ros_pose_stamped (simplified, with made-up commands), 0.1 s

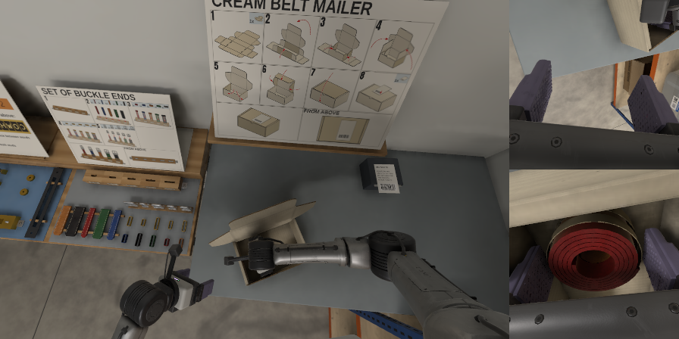R 222 -28 42, 1 0 -100, 98 21 1, 93. L 176 165 159, 10 -46 -88, -41 -83 39, 80. Base. Head -8 69. Camera 215 -8 886, 36 -5 -93, -14 -99 0
right_pose: {position: {x: 0.2220, y: -0.0281, z: 0.0423}, orientation: {x: 0.629, y: 0.777, z: 0.001, w: 0.004}}
right_gripper: {position: 0.0928}
left_pose: {position: {x: 0.1761, y: 0.1655, z: 0.1592}, orientation: {x: 0.950, y: -0.194, z: 0.098, w: 0.223}}
left_gripper: {position: 0.0798}
base: {forward: 0.0000, left: 0.0000, turn_left: 0.000}
head: {pan: -0.140, tilt: 1.200}

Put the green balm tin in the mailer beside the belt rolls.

right_pose: {position: {x: 0.2220, y: -0.0281, z: 0.0549}, orientation: {x: 0.629, y: 0.777, z: 0.001, w: 0.004}}
left_pose: {position: {x: 0.1761, y: 0.1656, z: 0.1592}, orientation: {x: 0.950, y: -0.194, z: 0.098, w: 0.223}}
